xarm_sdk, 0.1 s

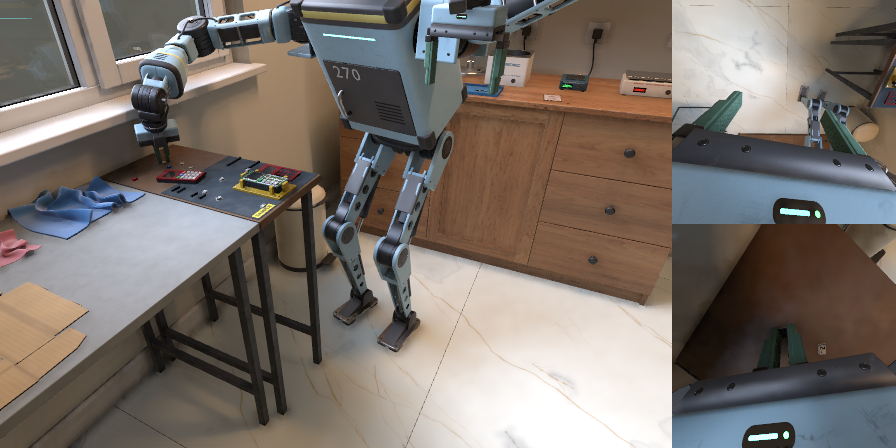R 511 -447 778, -14 -29 -95, -91 42 0, 11. L 366 415 1093, 0 0 -100, 0 -100 0, 110. Base. Camera 1106 766 1288, -64 -56 -52, -65 76 -3
right.set_servo_cartesian([511.1, -446.6, 777.6, 179.8, -19.0, -114.6])
right.set_gripper_position(86)
left.set_servo_cartesian([365.5, 415.3, 1093.5, -179.9, 0.0, 0.0])
left.set_gripper_position(850)
base.move(0.0, 0.0, 0.0)

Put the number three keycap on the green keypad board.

right.set_servo_cartesian([511.0, -446.6, 777.6, 179.8, -19.0, -114.6])
right.set_gripper_position(75)
left.set_servo_cartesian([365.4, 415.0, 1093.6, -179.9, 0.0, 0.0])
base.move(-0.1, 0.0, 0.0)
